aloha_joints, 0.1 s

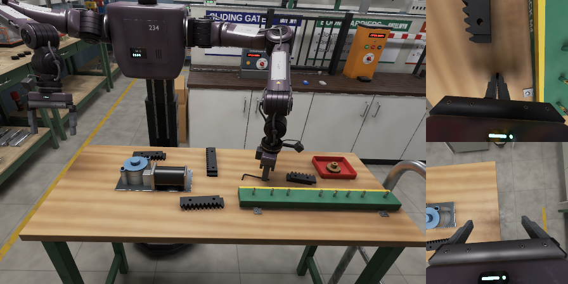R joints 124 64 -125 129 -68 -11 -29, 452 -250 167, 37 0 -93, 0 -100 0, 110. L joints 96 65 -123 82 -63 7 -1, 471 454 13, 0 0 -100, 95 -31 0, 5. Torso joints 779. Base. Camera 1147 228 587, -84 4 -54, 2 100 5
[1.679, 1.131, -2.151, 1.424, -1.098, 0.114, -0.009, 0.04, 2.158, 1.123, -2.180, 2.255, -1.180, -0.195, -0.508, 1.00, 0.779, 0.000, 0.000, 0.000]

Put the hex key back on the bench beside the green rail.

[1.677, 1.128, -2.151, 1.421, -1.096, 0.116, -0.009, 0.18, 2.158, 1.122, -2.180, 2.255, -1.180, -0.194, -0.508, 1.00, 0.779, 0.000, 0.000, 0.000]
